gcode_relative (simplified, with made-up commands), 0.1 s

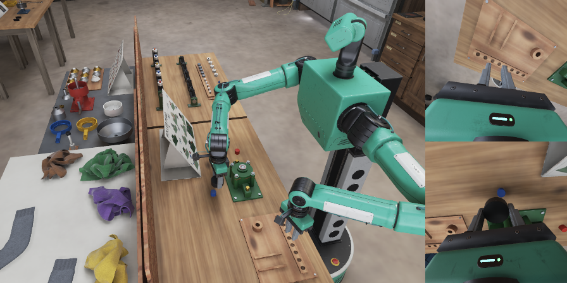R 583 83 107, 1 0 -100, 7 -100 0, 54. L 402 432 156, 0 0 -100, 27 -96 0, 24. Base. Camera 818 1016 1083, -17 -76 -62, -98 22 1

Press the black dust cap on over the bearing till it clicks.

T1 G91 G1 X-17.0 Y-8.6 Z8.9 A0.0 B0.0 C0.0 S44.6
